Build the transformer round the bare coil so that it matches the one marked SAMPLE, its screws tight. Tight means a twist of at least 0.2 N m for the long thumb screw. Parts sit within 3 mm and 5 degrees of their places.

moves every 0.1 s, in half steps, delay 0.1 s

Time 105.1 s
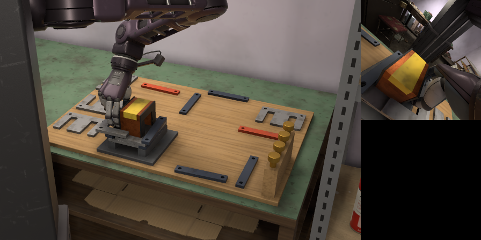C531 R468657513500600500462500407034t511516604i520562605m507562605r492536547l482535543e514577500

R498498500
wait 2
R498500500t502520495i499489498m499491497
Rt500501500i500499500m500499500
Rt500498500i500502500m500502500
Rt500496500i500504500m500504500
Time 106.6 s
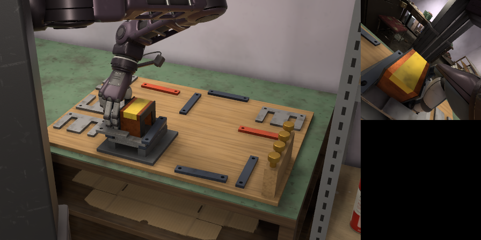C531 R468657513500600500462500407045t513512604i519570606m505569605r492533555l482533549e514577500

R487476513t500495500i501500499m500501500r500500501l500500501e495484510
R470484538i501504500r500500502l500500501e472486532
R455494554r500500502e453492547
R447500557r500500501l500500501e443494551
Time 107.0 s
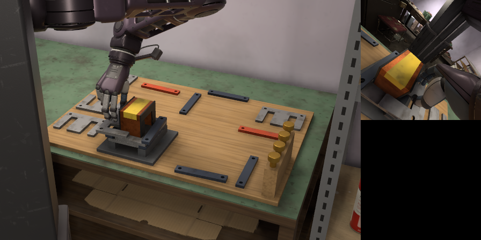C531 R465653517500600500462500408037t513516604i520566605m505566605r492534554l482533549e512575503

R458512542e452504537
R479528519e471514518
R506530496e496514500
R531516484502500502500e521500485
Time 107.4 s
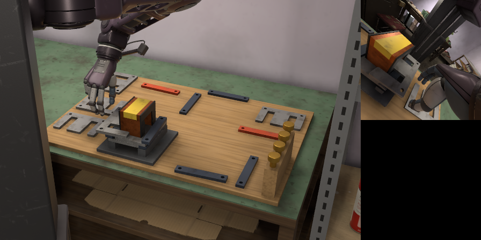C531 R457657526500600499462500407046t513510604i520569605m505569605r492534555l482533550e502577511

R541504480e531494478
R541498480
R533498484
R521500487
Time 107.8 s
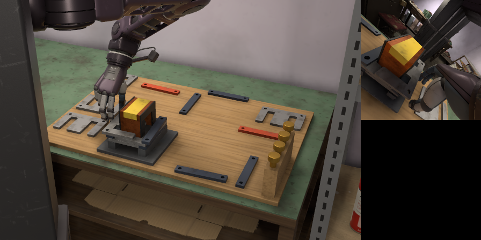C531 R465658523499600500462500408046t513510604i520568605m505569605r492534555l482533550e508575507

R510500493
hold
R496496500
R486494503
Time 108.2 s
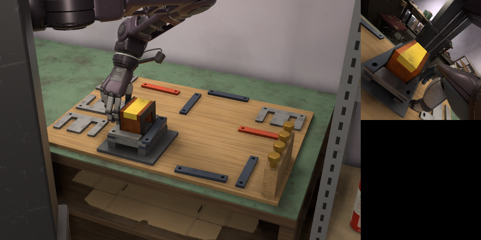C531 R467658522499600500462500408046t513510604i519568605m505569605r492534555l482533550e509575506

R478482507
R473466510
R477466509
hold
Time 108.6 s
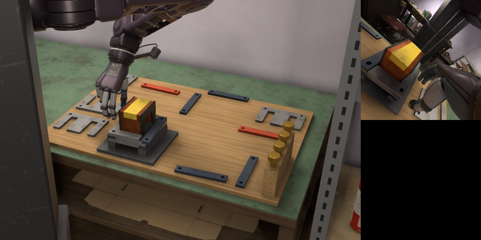C531 R463654524499600500462500407046t513510604i520569605m505569605r492534555l482533550e508573507

hold
hold
hold
hold
R500498500502508498500t500506500i500495500m500495500
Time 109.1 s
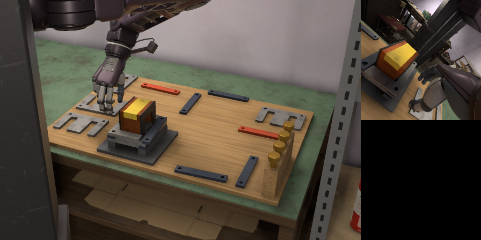C531 R462653524499600500462500407046t513510604i520569605m505569605r492534555l482533550e508573507

R504498502504518496500
R510496505508534494500i500495500
R514496509512548493500t500504500i500495500m500496500
R517496511515560489500t500503500i500495500m500496500e538482464
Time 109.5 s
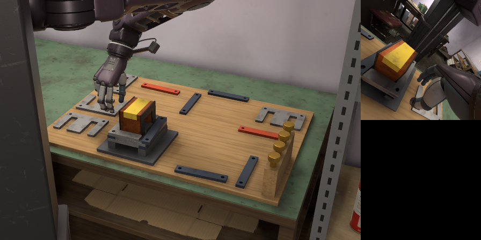C531 R464652525502600503450504414037t513515604i520564605m505564605r492534555l482533550e510573505

R519496513513568487500t500503500e536480464
R519494513511572487500t500507499i499497499m500497499e534480464
R521494515509574484500t500502500i499500500m500499500
R521494517507574484500t500507499i499496500m500496500r500500499l500500499
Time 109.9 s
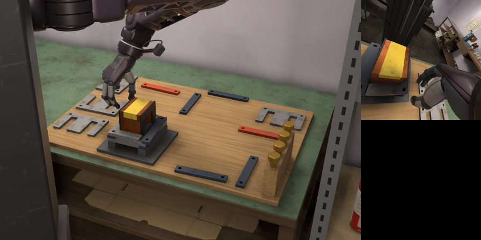C531 R469651528516598508414518453027t513520604i520559605m505560604r492534555l482533550e519568497

R521498517505574484500t500498501i500502501m500501501r500500501l501500500
R521504517503574484500i501501501m500501501
R521512517501576484500i501502500r500500501
R523518519499576486500
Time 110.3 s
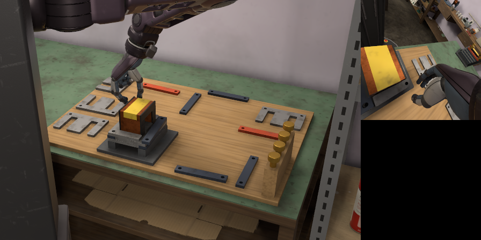C531 R475652532530595498405530505027t513520605i520560606m505560605r492534556l483533550e521567493

R523520519497576490500e498496504
R525516519496576492500e496498506
R525510521496576492500
R527506520496576494500
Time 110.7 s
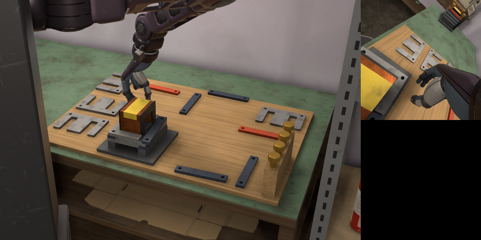C531 R480656536530593478424537553028t513519605i520559605m505560606r492534556l483533550e521567494

R527504518498576496500
R527502518500576498500
R527500518500576500500
R529502518502576500500
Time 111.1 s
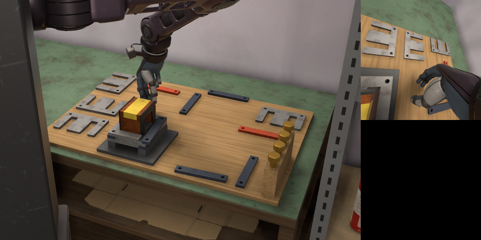C531 R486656540516592463465540585028t513519605i520559605m505560606r492534556l483533550e522568493

R527502516504576500500
R527502516506576500500e502496498
R527500516508576498500e502496498
R527500516510574497500
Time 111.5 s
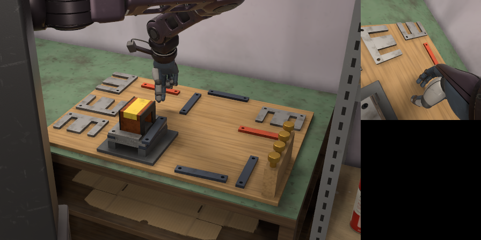C531 R491657543494593463515537592028t513519605i520559605m505560606r492534556l483533550e522568492

R527502512510576495500
R525502511510576493500
R523502513511574491500
R523502513511574489500
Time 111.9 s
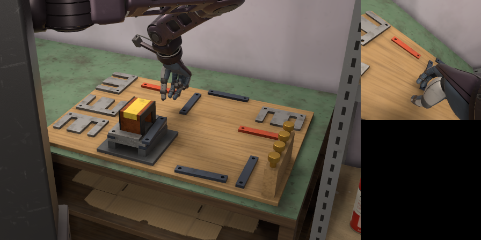C531 R497658547481596478563530572028t513519605i520559605m505560606r492534556l483533550e521570493

R523502513511576487500
R523504513509574484500e472510534
R521504513507574482500
R519504515503574480500
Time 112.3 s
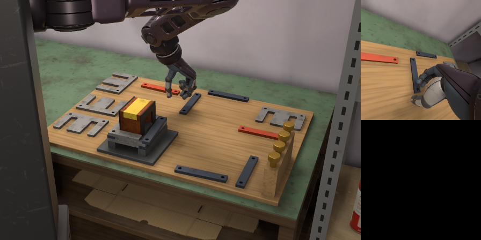C531 R503659550483598495594518529028t513519605i520559605m505560606r492534556l483533550e516573499

R519506513501572480500e449510551
R517506513499566482500e443500553
R515502513499556484500e445506547
R510500509499540488500e458506532
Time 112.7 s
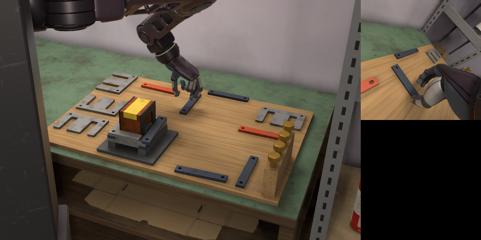C531 R507660554495600501598505479028t513519605i520559605m505560606r492534556l483533550e505574509

R506500504498524492500e469502522
R504498502498512496500
hold
hold
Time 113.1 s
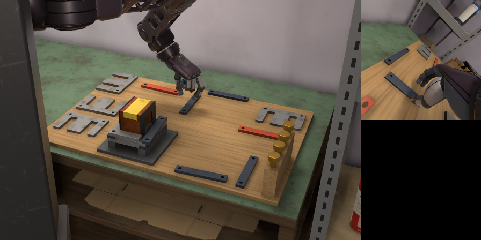C531 R509660555500600500593500463028t513519605i520559605m505560606r492534556l483533550e501575512

hold
hold
R498510496498500500500
R498522496496500500500
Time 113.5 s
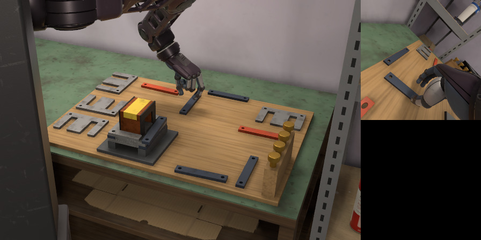C531 R509661555500600499593500463028t513519605i520559605m505560606r492534556l483533550e500575512

R498532498
R498534498498500500500
R498528498
R500516498
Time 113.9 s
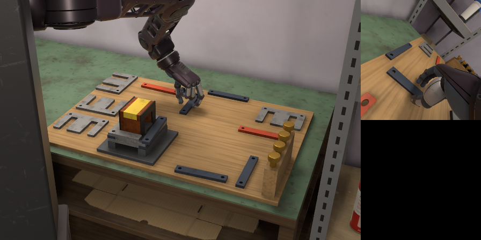C531 R509668555500600497593499463028t513519605i520559605m505560606r492534556l483533550e497581513

R498506498500500500500
hold
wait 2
Rt500506500i500496500m500494500
hold
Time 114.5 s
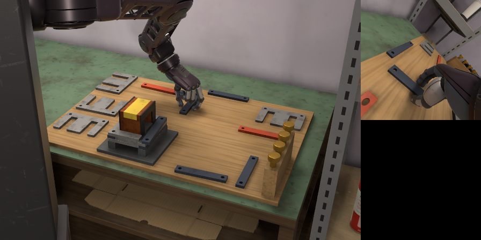C531 R509669555500600497593499463028t513519605i520559605m505560606r492534556l483533550e496581513

R500502498i500496500m500494500
Rt500507499i500495500m500499499
Rt500507499
Rt500508499i500495500
